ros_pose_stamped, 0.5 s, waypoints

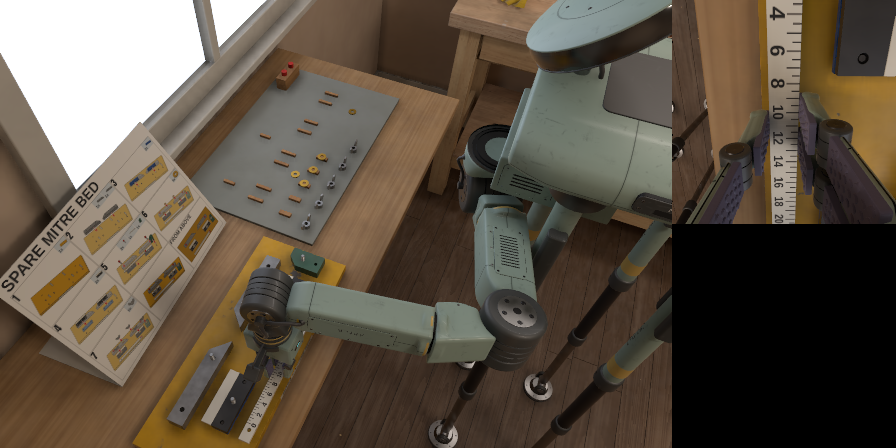R 473 459 58, 0 0 -100, 100 1 0, 19. Base. Camera 221 795 1007, 24 -57 -79, -92 -40 1
pose: {position: {x: 0.4733, y: 0.4595, z: 0.0578}, orientation: {x: -0.703, y: -0.711, z: -0.001, w: 0.002}}
gripper: {position: 0.0194}
base: {forward: 0.0000, left: 0.0000, turn_left: 0.000}

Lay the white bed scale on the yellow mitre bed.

pose: {position: {x: 0.4732, y: 0.4597, z: 0.0482}, orientation: {x: -0.703, y: -0.711, z: -0.002, w: 0.003}}
gripper: {position: 0.0000}
base: {forward: -0.0001, left: -0.0001, turn_left: 0.000}
